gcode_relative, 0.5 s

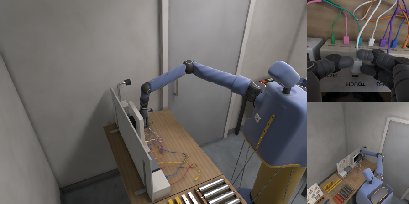R 883 -470 162, 11 13 -99, -28 95 9, 7, tips 0 -18 159, 15 7 161, -15 15 161. Base. Camera 1004 971 1389, -12 -82 -56, -99 17 -3

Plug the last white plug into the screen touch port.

G91 G1 X10.9 Y2.3 Z-1.1 A0.0 B0.1 C0.3 S0.0
